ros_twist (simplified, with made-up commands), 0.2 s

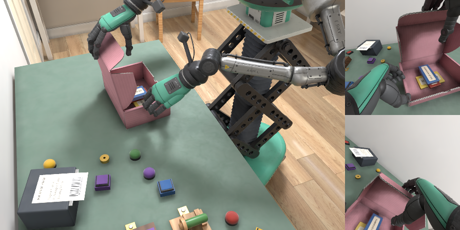R 578 97 1005, 18 1 -98, 98 8 18, 84, tips 15 -3 124, 21 96 125, 4 96 125, -13 96 122, -27 95 107. L 480 207 884, 4 -51 -86, -99 -16 4, 42, tips 16 -18 124, 21 -75 125, 4 -76 125, -13 -76 122, -27 -78 109. Base. Camera 701 892 1482, -27 -69 -68, -93 37 0

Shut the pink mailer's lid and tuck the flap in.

right_twist: {linear: {x: -0.097, y: -0.008, z: -0.016}, angular: {x: 0.01, y: 0.02, z: 0.00}}
right_gripper: {position: 0.083}
right_thumb: {thumb_x: 0.000, thumb_y: 0.000, thumb_z: 0.000}
right_index: {index_x: 0.000, index_y: 0.000, index_z: 0.000}
right_middle: {middle_x: 0.000, middle_y: 0.000, middle_z: 0.000}
right_ring: {ring_x: 0.000, ring_y: 0.000, ring_z: 0.000}
right_little: {little_x: 0.000, little_y: 0.000, little_z: 0.000}
left_twist: {linear: {x: -0.002, y: 0.000, z: -0.004}, angular: {x: 0.00, y: 0.00, z: 0.00}}
left_gripper: {position: 0.042}
left_thumb: {thumb_x: 0.000, thumb_y: 0.000, thumb_z: 0.000}
left_index: {index_x: 0.000, index_y: 0.000, index_z: 0.000}
left_middle: {middle_x: 0.000, middle_y: 0.000, middle_z: 0.000}
left_ring: {ring_x: 0.000, ring_y: 0.000, ring_z: 0.000}
left_little: {little_x: 0.000, little_y: 0.000, little_z: 0.000}
cmd_vel: {linear: {x: 0.000, y: 0.000}, angular: {z: 0.00}}
